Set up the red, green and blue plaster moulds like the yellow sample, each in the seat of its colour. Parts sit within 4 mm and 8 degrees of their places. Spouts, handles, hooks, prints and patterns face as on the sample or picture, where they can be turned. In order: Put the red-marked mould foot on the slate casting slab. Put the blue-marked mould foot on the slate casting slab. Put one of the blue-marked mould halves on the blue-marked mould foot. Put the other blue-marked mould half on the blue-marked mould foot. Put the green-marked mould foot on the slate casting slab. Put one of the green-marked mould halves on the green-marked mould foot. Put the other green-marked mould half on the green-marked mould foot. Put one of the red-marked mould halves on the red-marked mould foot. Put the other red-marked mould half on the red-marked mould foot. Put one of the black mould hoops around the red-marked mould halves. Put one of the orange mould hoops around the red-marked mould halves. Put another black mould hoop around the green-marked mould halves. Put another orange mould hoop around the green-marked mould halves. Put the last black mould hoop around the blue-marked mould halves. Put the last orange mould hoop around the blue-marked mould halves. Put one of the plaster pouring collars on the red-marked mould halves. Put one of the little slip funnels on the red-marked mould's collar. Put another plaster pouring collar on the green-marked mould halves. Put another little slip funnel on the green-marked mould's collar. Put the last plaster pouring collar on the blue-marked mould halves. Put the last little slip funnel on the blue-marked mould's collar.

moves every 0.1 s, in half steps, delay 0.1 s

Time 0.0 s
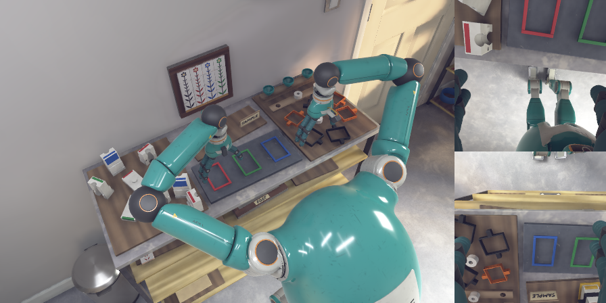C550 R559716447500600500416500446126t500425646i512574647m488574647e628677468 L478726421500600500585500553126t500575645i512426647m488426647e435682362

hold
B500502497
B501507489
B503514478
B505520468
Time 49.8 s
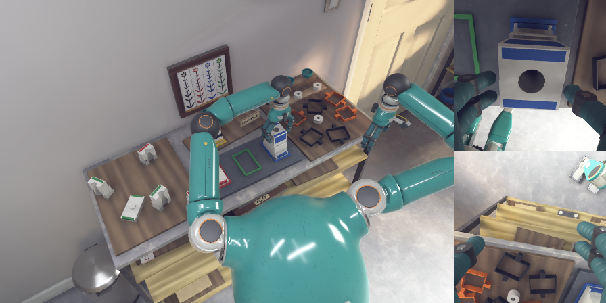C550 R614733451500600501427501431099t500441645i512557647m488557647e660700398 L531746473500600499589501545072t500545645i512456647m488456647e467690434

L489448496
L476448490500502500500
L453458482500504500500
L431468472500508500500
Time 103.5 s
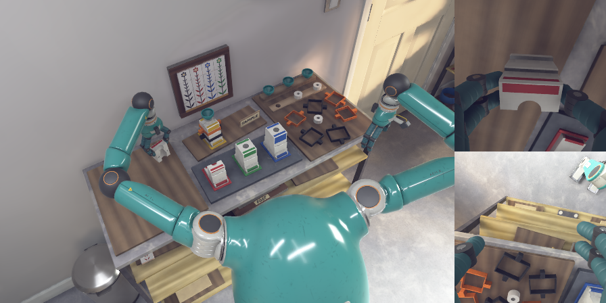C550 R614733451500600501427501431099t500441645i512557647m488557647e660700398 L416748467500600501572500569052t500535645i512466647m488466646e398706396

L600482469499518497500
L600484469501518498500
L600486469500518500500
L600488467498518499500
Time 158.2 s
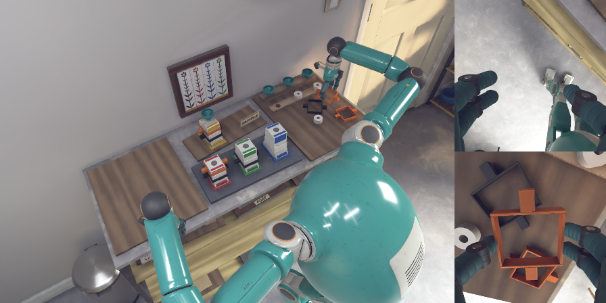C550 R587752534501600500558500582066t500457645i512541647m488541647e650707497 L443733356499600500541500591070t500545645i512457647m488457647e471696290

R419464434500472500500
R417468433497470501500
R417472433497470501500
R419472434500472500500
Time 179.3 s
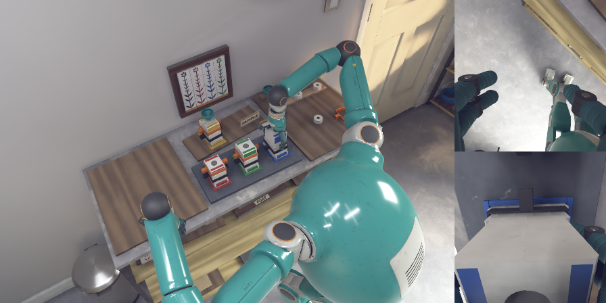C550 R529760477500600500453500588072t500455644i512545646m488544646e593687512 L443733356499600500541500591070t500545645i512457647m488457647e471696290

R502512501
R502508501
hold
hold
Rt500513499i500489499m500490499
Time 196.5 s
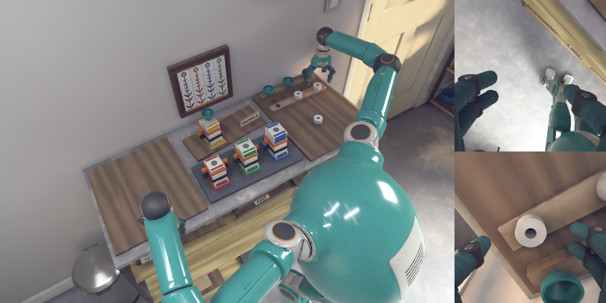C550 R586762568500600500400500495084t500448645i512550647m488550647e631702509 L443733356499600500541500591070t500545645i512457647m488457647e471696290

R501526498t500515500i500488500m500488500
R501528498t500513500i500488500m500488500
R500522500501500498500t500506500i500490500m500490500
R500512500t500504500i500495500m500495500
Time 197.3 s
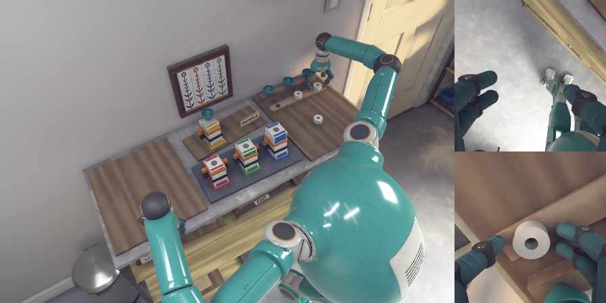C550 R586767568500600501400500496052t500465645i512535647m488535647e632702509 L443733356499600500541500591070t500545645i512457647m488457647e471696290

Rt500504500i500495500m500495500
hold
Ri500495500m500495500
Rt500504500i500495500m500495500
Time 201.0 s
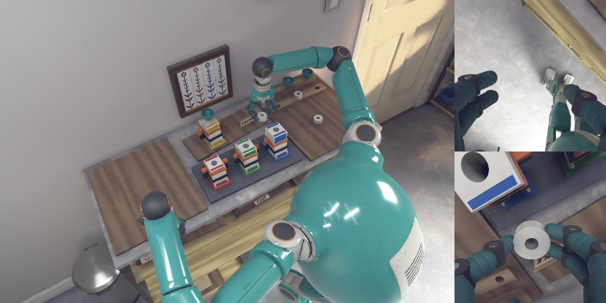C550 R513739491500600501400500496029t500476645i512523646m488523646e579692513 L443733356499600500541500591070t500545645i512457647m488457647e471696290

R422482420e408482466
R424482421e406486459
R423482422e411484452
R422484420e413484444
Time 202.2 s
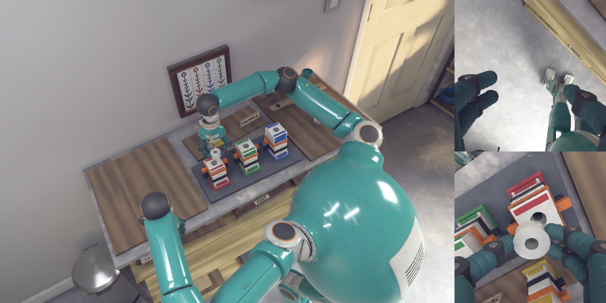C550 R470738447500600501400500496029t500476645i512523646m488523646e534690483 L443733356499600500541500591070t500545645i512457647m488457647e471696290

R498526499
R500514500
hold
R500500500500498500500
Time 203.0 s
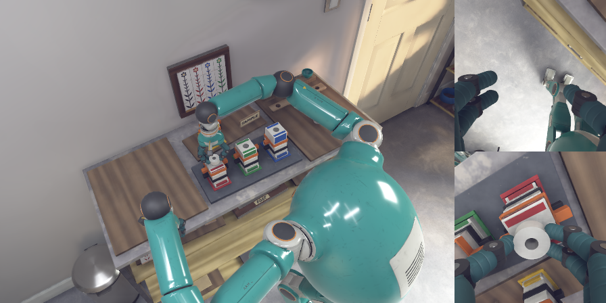C550 R469743446500600501400500495029t500476645i512523646m488523646e533693483 L443733356499600500541500591070t500545645i512457647m488457647e471696290

R495506502
R497506501
R500506500
R500506500
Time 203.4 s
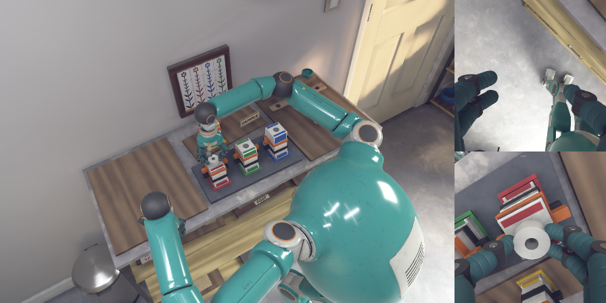C550 R468744446500600501400500495029t500476645i512523646m488523646e532693482 L443733356499600500541500591070t500545645i512457647m488457647e471696290

R500506500
R500506500
R500506500
R500506500
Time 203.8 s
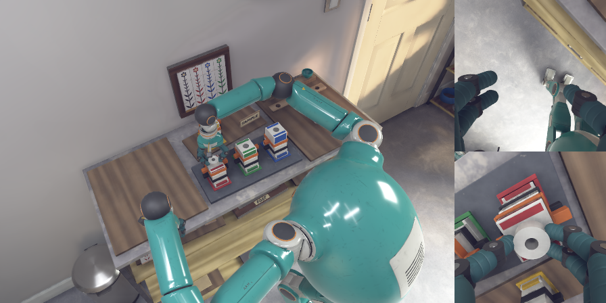C550 R468746446500600501400500495029t500476645i512523646m488523646e532694483 L443733356499600500541500591070t500545645i512457647m488457647e471696290

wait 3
Rt500507498i500494498m500494498
Rt500501500i500499500m500499500
Rt500499500i500502500m500502500
Rt500498500i500503500m500503500
R500502500t500497500i500504500m500504500
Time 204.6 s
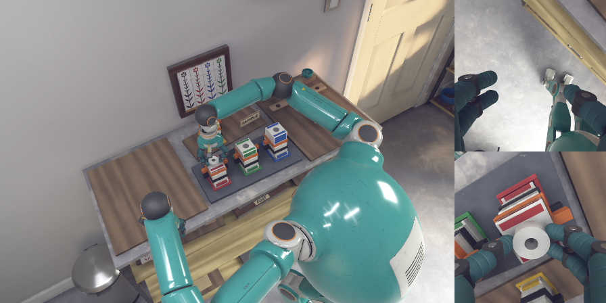C550 R468746446500600501400500495032t500475645i512524647m488524647e532695483 L443733356499600500541500591070t500545645i512457647m488457647e471696290

Rt500492500i500508500m500508500
Rt500485500i500515500m500514500
Ri500513500
hold
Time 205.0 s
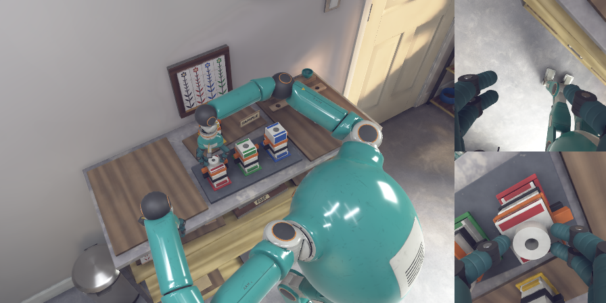C550 R468747446500600501400500495047t500467645i512532647m488532647e532695483 L443733356499600500541500591070t500545645i512457647m488457647e471696290

hold
Ri500501500
hold
R502490501
R502474505e507482498
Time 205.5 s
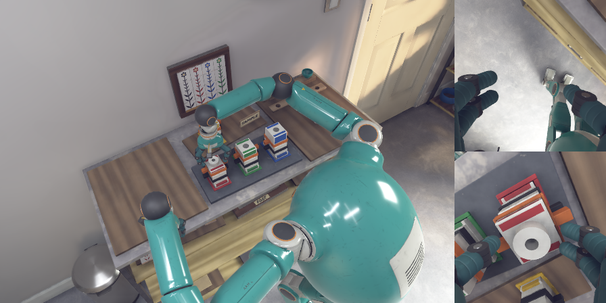C550 R468747446500600501400500495064t500459645i512540647m488540647e532695483 L443733356499600500541500591070t500545645i512457647m488457647e471696290

R509464518e513476505
R520468534
R530478555
R541488576502500501500
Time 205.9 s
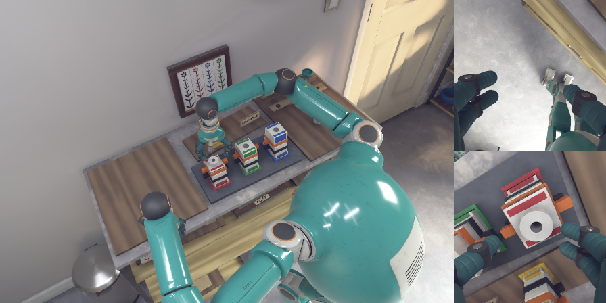C550 R470740450500600501400500495064t500459645i512540647m488540647e535691485 L443733356499600500541500591070t500545645i512457647m488457647e471696290

R548494589
R550498594504500499500e563498556
R548504593e563498550
R549506591504500499500
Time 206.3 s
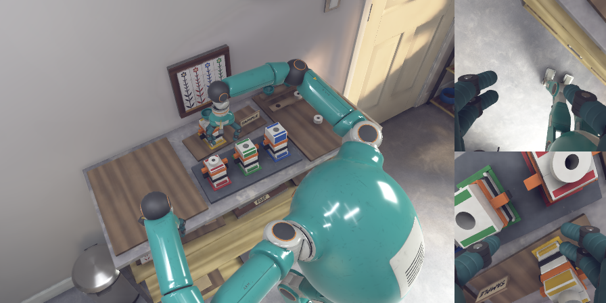C550 R480739468499600503400499495064t500459645i512540647m488540647e547691497 L443733356499600500541500591070t500545645i512457647m488457647e471696290

R551508592
R551508592503500499500
R550508594504500499500
R550508594e564506529
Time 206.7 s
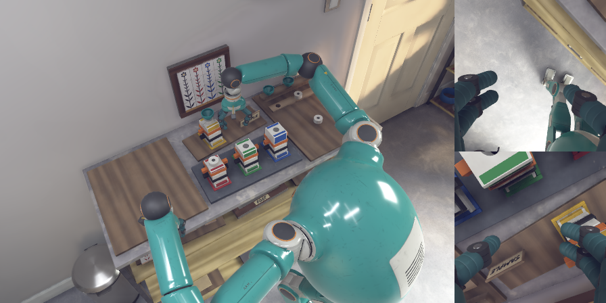C550 R490740488499600505400500495064t500459645i512540647m488540647e561693507 L443733356499600500541500591070t500545645i512457647m488457647e471696290

R550508594504502499500e564504524
R551508592e560506521
R551508592504500499500
R551510592504500499500
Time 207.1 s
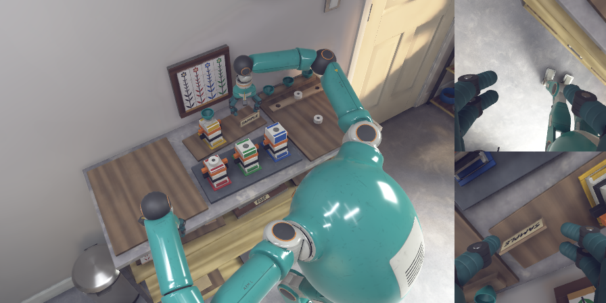C550 R501742508499600508400500496064t500459645i512540647m488540647e575694513 L443733356499600500541500591070t500545645i512457647m488457647e471696290

R550510594504500499500
R550508594504500501500
R551510592504500499500
R549512591504500499500e535502504
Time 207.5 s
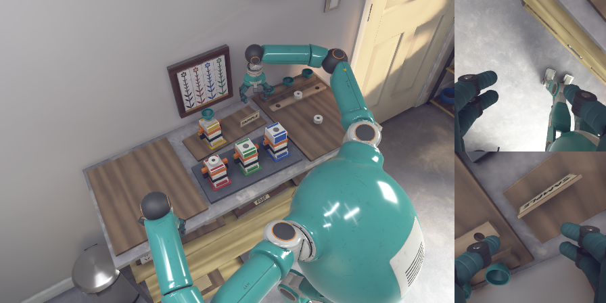C550 R512744528499599510400499496064t500459645i512540647m488540647e586697516 L443733356499600500541500591070t500545645i512457647m488457647e471696290

R549516591504500499500
R546516586504500501500
R543522578504500501500
R535526565
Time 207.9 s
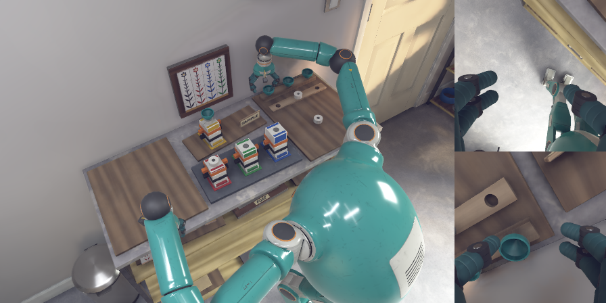C550 R522747547499599512400500496064t500459645i512540647m488540647e593699517 L443733356499600500541500591070t500545645i512457647m488457647e471696290

R525530545503500499500
R514532526
R507526511
R501514503
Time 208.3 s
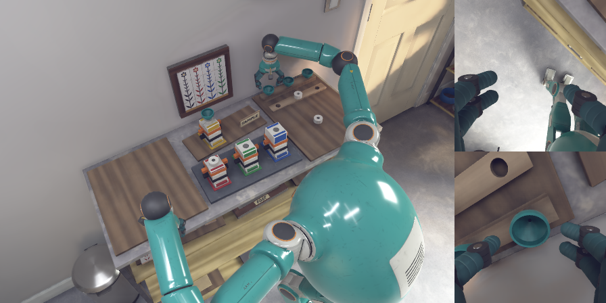C550 R528753558499599514400500495064t500459645i512540647m488540647e595702518 L443733356499600500541500591070t500545645i512457647m488457647e471696290

hold
hold
R500500500
R500506500
R499518502
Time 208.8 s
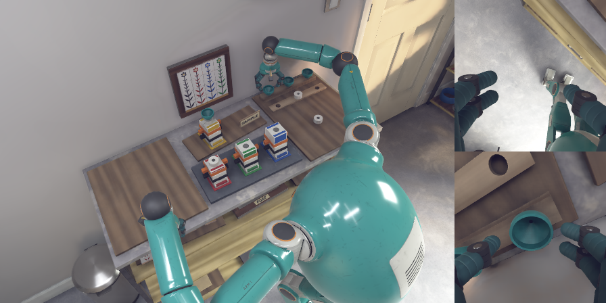C550 R528755558499599514400500495064t500459645i512540647m488540647e596703518 L443733356499600500541500591070t500545645i512457647m488457647e471696290

R499524502
R497522501
R498514499
hold
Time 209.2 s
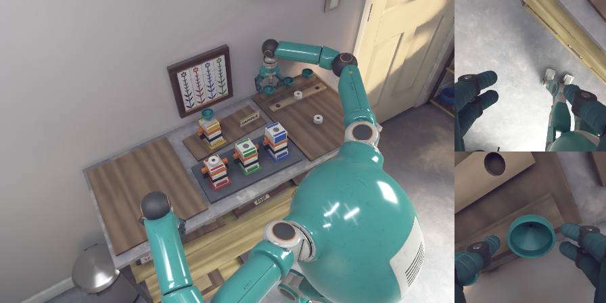C550 R528759559499599514400500496064t500459645i512540647m488540647e595704518 L443733356499600500541500591070t500545645i512457647m488457647e471696290

R500502500
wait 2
Rt500505500i500495500m500495500
hold
Rt500505500i500495500m500495500
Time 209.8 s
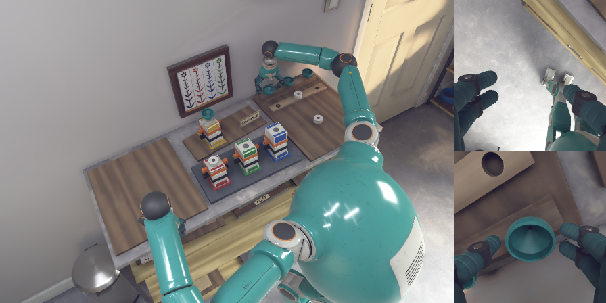C550 R528760559499599514400500496060t500461645i512538647m488538647e595705518 L443733356499600500541500591070t500545645i512457647m488457647e471696290

Rt500505500i500495500m500495500
Rt500505500i500495500m500495500
Rt500505500i500495500m500495500
Rt500505500i500495500m500495500
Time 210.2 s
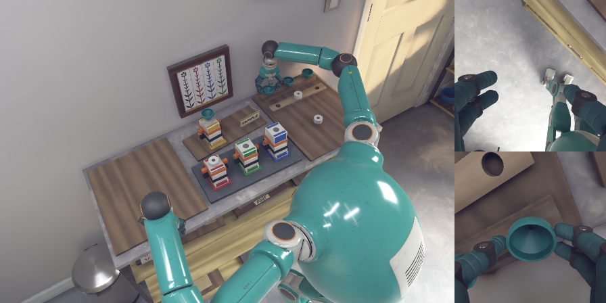C550 R528760559499599514400500496048t500467645i512532647m488532647e595705518 L443733356499600500541500591070t500545645i512457647m488457647e471696290

Rt500501500i500499500m500499500
Rt500504499i500497499m500497499
Rt500509498i500494498m500494498
Rt500512497i500491498m500491498
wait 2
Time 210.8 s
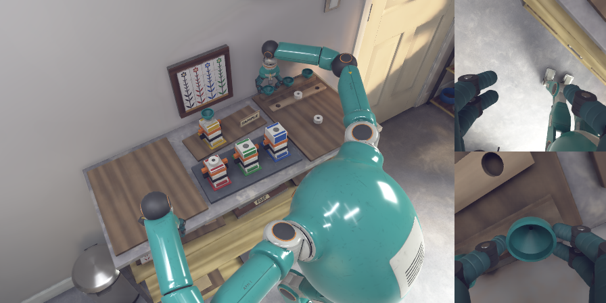C550 R528760559499599514400500496045t500468645i512531646m488530646e595705518 L443733356499600500541500591070t500545645i512457647m488457647e471696290

R500498500
R500492500
R500480500
R499468497
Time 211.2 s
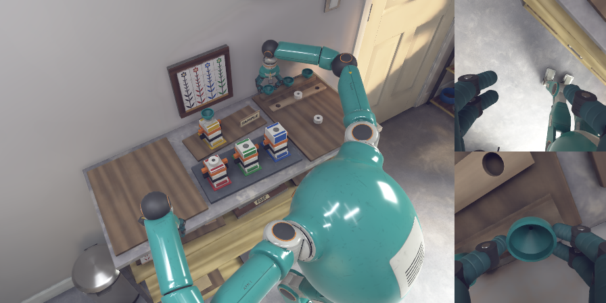C550 R528759559499599514400500495045t500468645i512531646m488530646e595704518 L443733356499600500541500591070t500545645i512457647m488457647e471696290

R496456492e496476494
R487452476e491476495
R475452455
R464460434
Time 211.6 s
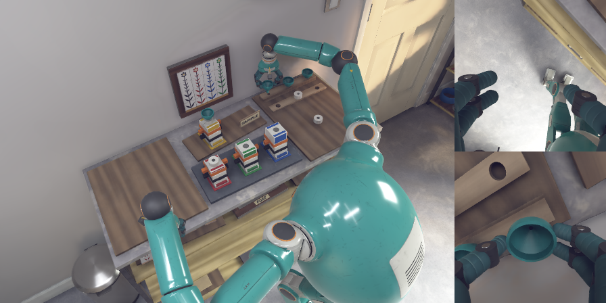C550 R526750555499599514400500496045t500468645i512531646m488530646e595701517 L443733356499600500541500591070t500545645i512457647m488457647e471696290

R455464417
R450468406
R447470403e465476490
R447474403
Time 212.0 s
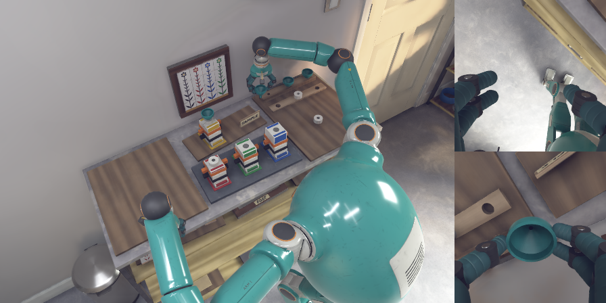C550 R516742537499599515400500495045t500468645i512531646m488530646e590698516 L443733356499600500541500591070t500545645i512457647m488457647e471696290

R447478403
R449480404
R449478404
R448478401e442480478
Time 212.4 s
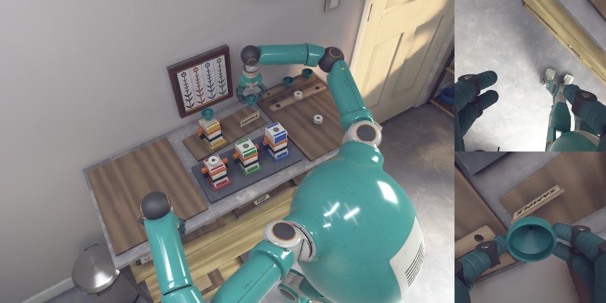C550 R505737516499599515400500496045t500468645i512531646m488530646e580693514 L443733356499600500541500591070t500545645i512457647m488457647e471696290

R447480403e438476472
R447478403
R447478403
R449480404
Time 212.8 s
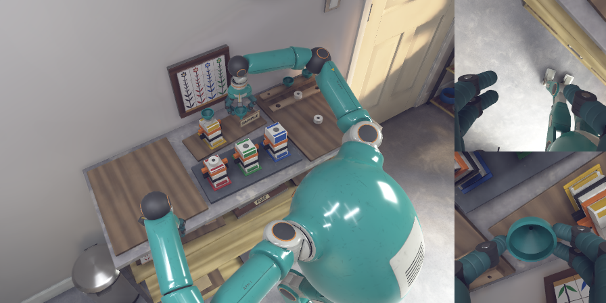C550 R494733495499599515400500496045t500468645i512531646m488530646e567689508 L443733356499600500541500591070t500545645i512457647m488457647e471696290

R448478401
R448480401e432478445
R447480403e433480438
R449482404e436484435
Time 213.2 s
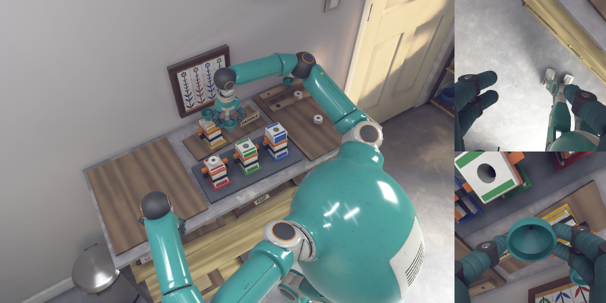C550 R481727471499599515400500496045t500468645i512531646m488530646e548684494 L443733356499600500541500591070t500545645i512457647m488457647e471696290

R451488404e439490432
R452492411e447492433
R457500422e452498437
R467508438e464504451
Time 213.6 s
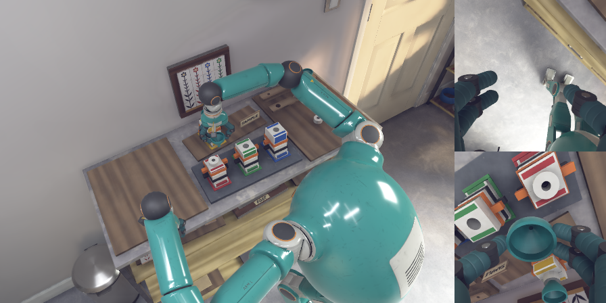C550 R472726454500599514400500496045t500468645i512531646m488530646e538683483 L443733356499600500541500591070t500545645i512457647m488457647e471696290

R477522456e475508468
R487528476
R494524492
R498518499
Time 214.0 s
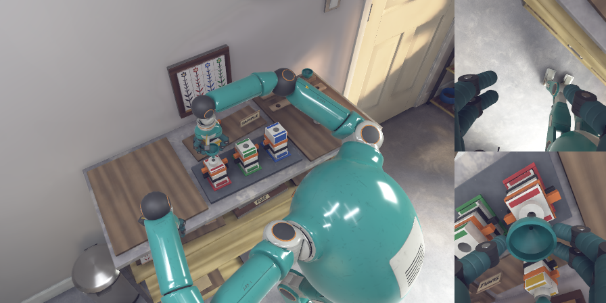C550 R468730446499599515400500496045t500468645i512531646m488530646e532684475 L443733356499600500541500591070t500545645i512457647m488457647e471696290

hold
R502502501
hold
R500500500
